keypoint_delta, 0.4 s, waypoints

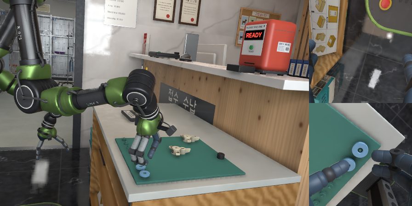R 5 318 674, 0 100 0, -48 0 -88, 30, tips 0 -24 129, 12 23 131, -12 23 131. L -482 570 1210, 22 97 11, -87 24 -42, 126, tips 0 75 145, 12 -74 147, -12 -74 147. Base. Camera 1118, 2 21 98, 100 -9 0

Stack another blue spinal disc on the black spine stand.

R501541500501500504497500496t500500500i500500500m500500500 L500500500 B500500500
